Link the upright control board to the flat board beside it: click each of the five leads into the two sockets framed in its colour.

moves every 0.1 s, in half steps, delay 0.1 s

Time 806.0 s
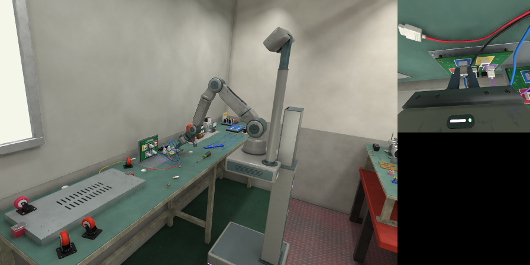C516 R463659672442576531452499412018e532533645

R503532500
hold
R504530501
R503524500
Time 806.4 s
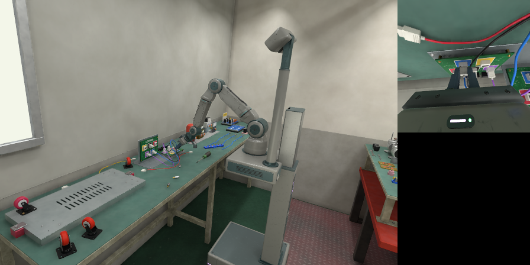C516 R463660672441574532452500412018e532535648

R503516500
R503506500
R503500500
R503498500
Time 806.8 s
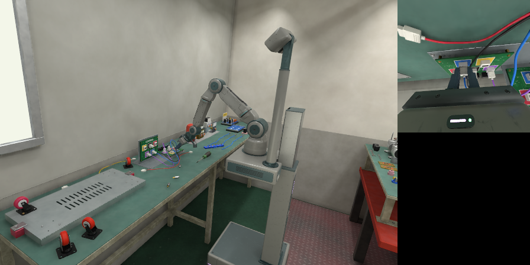C516 R463660672443576531452499412018e532534647

hold
hold
R503498497500500503510
R504498498
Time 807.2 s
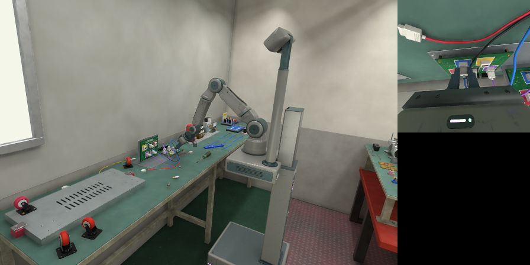C516 R463659672443577529452498412023e533533646

R506500497500500500500
hold
R501498493
R501500499
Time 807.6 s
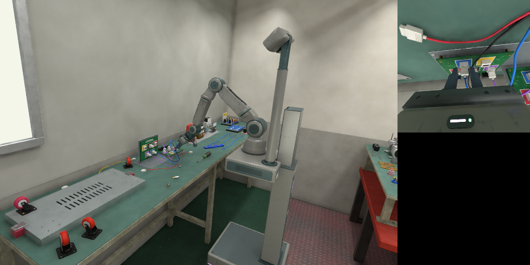C516 R463659672443577529452498412028e533532645

hold
hold
hold
hold
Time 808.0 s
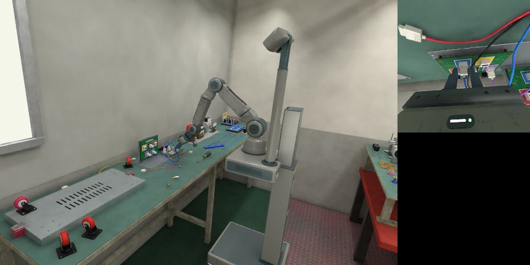C516 R463659672443577529452498412028e533532645

R504498498
R508494497
R517480494
R524466489
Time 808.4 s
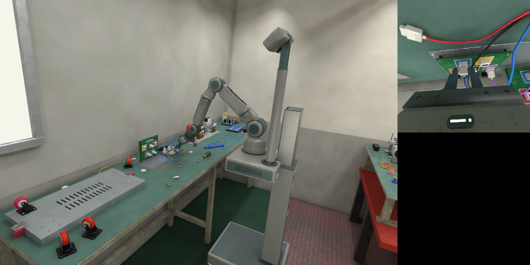C516 R464658671443577529452498412028e534530644

R530446484
R534428480
R533410479499502501500
R524400476493504502505
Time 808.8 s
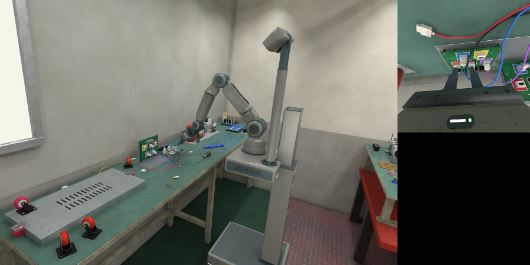C516 R470646668443577529452498412028e544519638

R510400468485508505500
R494404459475512507500
R478420447464520507500
R464436435455526508500
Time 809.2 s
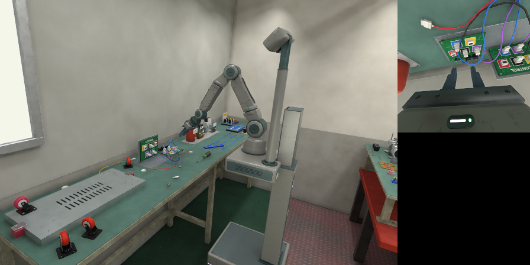C516 R470625661442578523446485417033e559508629

R456460424449530508500
R450476422445532507500
R448490420444534505500
R448498420442536504500
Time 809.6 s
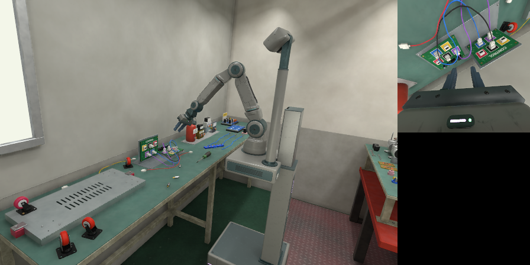C516 R461617644443582507431457442033e558507627

R448504420442536501500
R447504425442536498500
R449504426440534497500
R450504427442534496500
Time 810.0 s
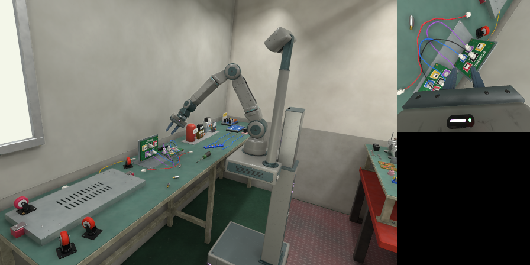C516 R450616625443582489420442483033e550511627

R453504427442534493500
R453506421442534493500
R457512423444536493500
R460520428449538491500
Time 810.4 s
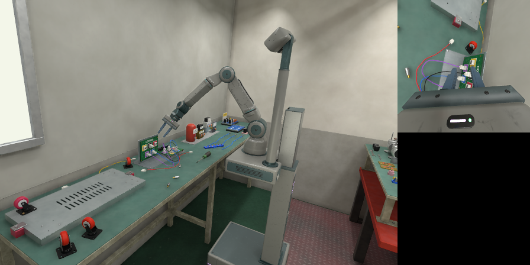C516 R439617610443576470418450527033e542517628

R464532435451540491500
R468544443453540492500
R473552456459536492500e449558535
R479554464463532490500e449560526
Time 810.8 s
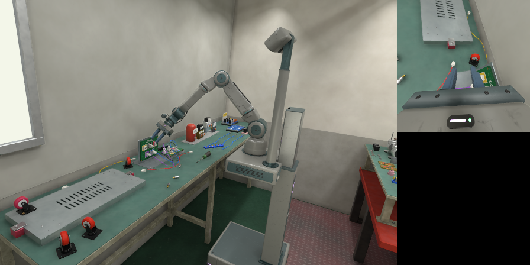C516 R431624596439569461428471563033e534526634

R480562463467528492500e444554490
R481574461469526493500
R481582464474522496500
R482588470481518497500
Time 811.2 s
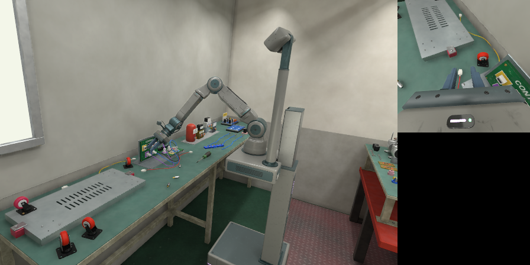C516 R426638589435563458441493581033e523536630

R485584478489510498500
R491576486
R494556497
R497538503499502501500
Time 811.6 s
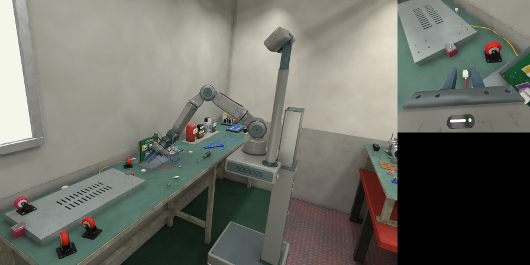C516 R423654584434562458446500584033e515548626

R499520510
R500510506
hold
hold
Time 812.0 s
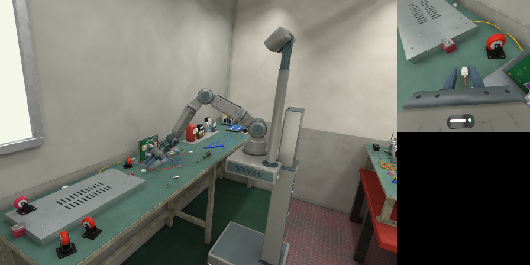C516 R422658585433561458447500585033e513550625

hold
hold
hold
hold
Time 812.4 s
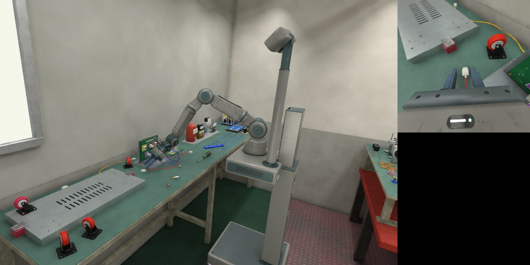C516 R423658585433561458447500585033e514550625

hold
hold
hold
R502500504
hold
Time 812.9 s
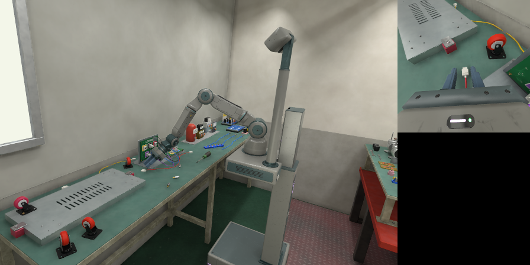C516 R423658585433561458447500585033e514550625

hold
hold
R500502503
hold
hold
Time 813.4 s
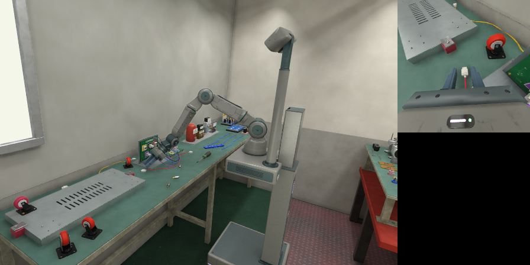C516 R422658585433561458447500585033e514550626

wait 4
R500504500
R499508499
R494518497500498500500
R490526496
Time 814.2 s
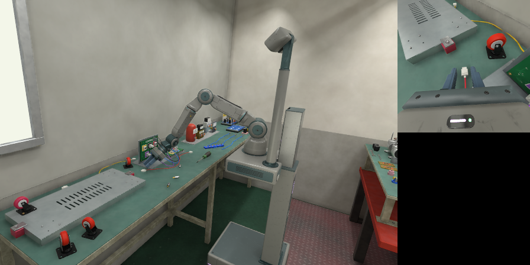C516 R422659584433561458447500585033e513552625

R491530498
R497526497
R500518500
R501510501
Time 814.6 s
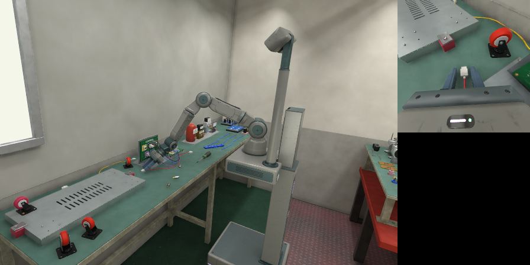C516 R420665584434561458446500584033e511556625

hold
hold
R501500501500500500467
hold
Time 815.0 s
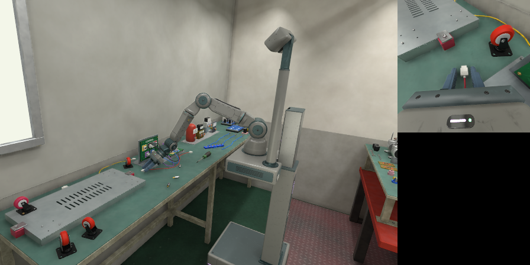C516 R420666584433561458446500584033e510557625

hold
hold
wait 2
R501496501
R501490501
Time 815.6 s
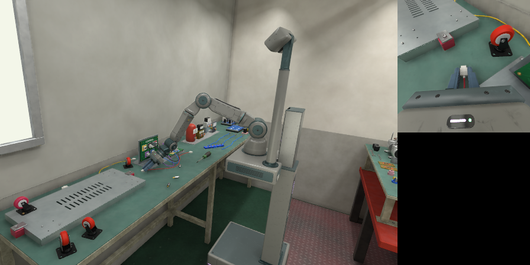C516 R420665584434562458446500584018e510557625

R503474503
R504454504
R509428505
R510410507
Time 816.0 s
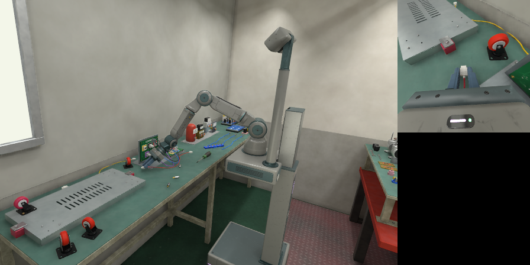C516 R421656584433561458446500584018e514550626

R513398509501502499500e540436515
R516392509501506496500
R516388509503510494500
R514388505505516491500
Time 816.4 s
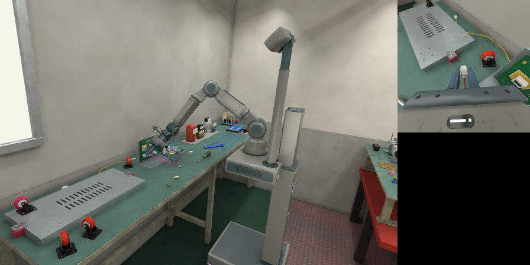C516 R423634586433564461450500586018e525534631

R512392505506528487500
R513404506505538486500
R516424518505550486500
R519448536504558487500
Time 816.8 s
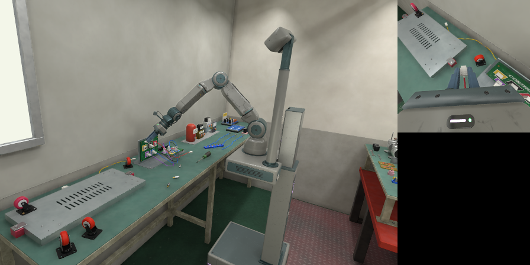C516 R426615587433572481473500596018e536521623

R524478560501560493500
R529504584501560499500
R532520602502556504500
R532524605503548508500e497514394
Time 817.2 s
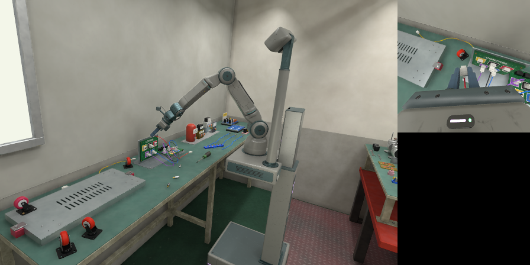C516 R431614602433574509514500599018e542515603

R528522588503534508500e493524401
R523522567505522507500e487536390
R519520550503516506500e483550382
R516514545503516508500e484556390
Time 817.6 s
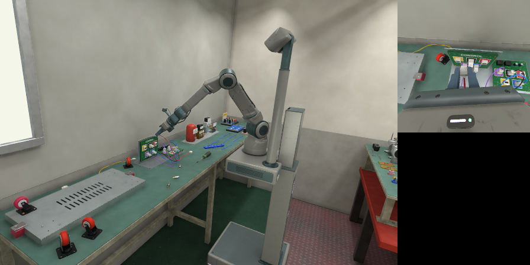C516 R435618617433571523532500595018e541521582

R519524553503516508500e478570399
R523544567505518510500e464600397
R519564569506516511500e453624403
R507576555505512510500e450628427
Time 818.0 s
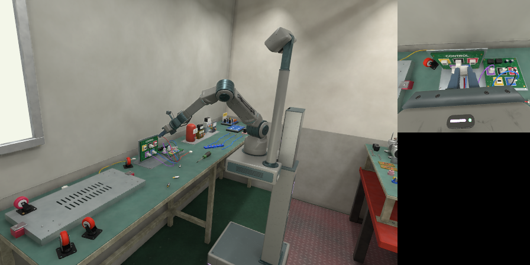C516 R439626629432565533543500590018e534539562

R499576543505508507500e454612455
R490564532e464586478
R485548519e476556491
R486530512e484532499
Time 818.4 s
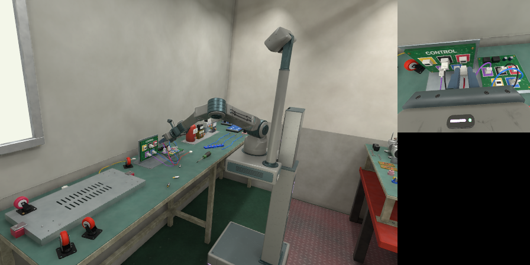C516 R437639635431563537546499589018e526558557

R492514509e494512500
R497504506
R500502503
hold
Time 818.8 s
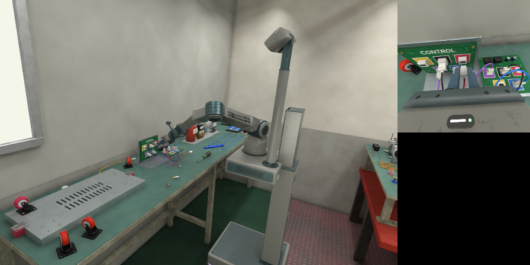C516 R435641636431563537546499589018e524559558

hold
hold
hold
hold
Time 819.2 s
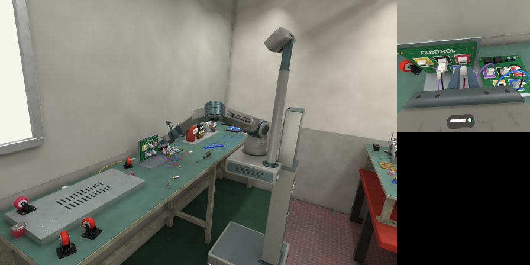C516 R435641636431563537546499589018e524559559

hold
R499502504
R496502504499500501500
R490504508
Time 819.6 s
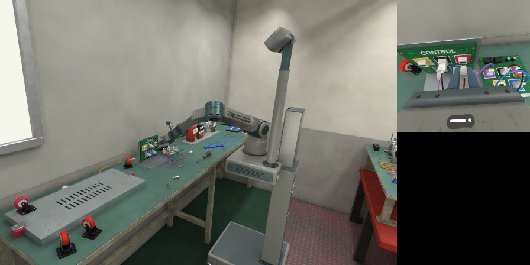C516 R435641636431563536546500589018e524559559

R486504509
R485502511
R485502511
R481502512
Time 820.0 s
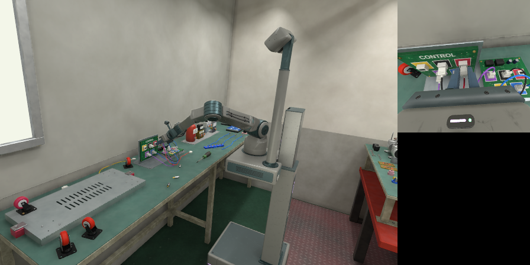C516 R432641637431563536547500589018e522559562

R474502517499500501500
R475502515
R475502515
hold
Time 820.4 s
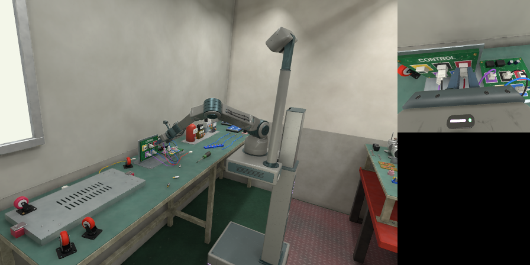C516 R430641638432564535547500589018e521557566

R479502514
R488502510
R495502506
R500502503
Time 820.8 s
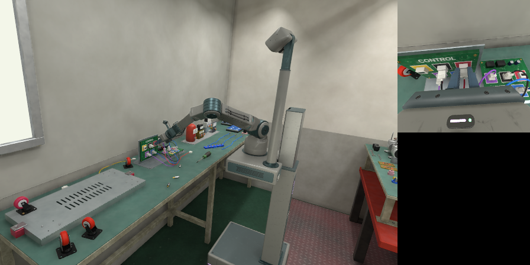C516 R430641638432564535546501589018e521557565

R507502498
hold
R507500501
hold
